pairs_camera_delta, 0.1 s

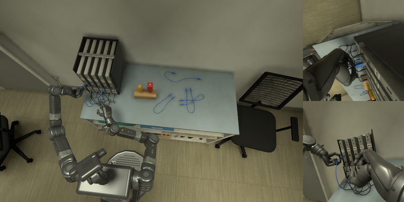R -405 46 1225, -79 -31 53, 25 -95 -19, 12, tips 17 28 106, 18 66 107, 6 44 75, -10 40 66, -21 39 60. L -524 -98 1280, 89 -24 38, 29 -34 -89, 0, tips 18 -37 106, 19 -52 108, 7 -45 63, -10 -42 56, -22 -42 51. Base. Camera 1354, 1 -36 -93

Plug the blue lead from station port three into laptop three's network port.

R: position x=+0 y=+0 z=+0 grip=-1 thumb thumb_x=+0 thumb_y=+0 thumb_z=+0 index index_x=+0 index_y=+0 index_z=+0 middle middle_x=+0 middle_y=+0 middle_z=+0 ring ring_x=+0 ring_y=+0 ring_z=+0 little little_x=+0 little_y=+0 little_z=+0 | L: position x=+1 y=-1 z=+0 rotation rx=-0.3 ry=-0.4 rz=-0.6 thumb thumb_x=+1 thumb_y=-11 thumb_z=-6 index index_x=+2 index_y=+11 index_z=-8 middle middle_x=+0 middle_y=+0 middle_z=+0 ring ring_x=+0 ring_y=+0 ring_z=+0 little little_x=+1 little_y=+1 little_z=+1 | base forward=+0 left=+0 turn_left=+0.0
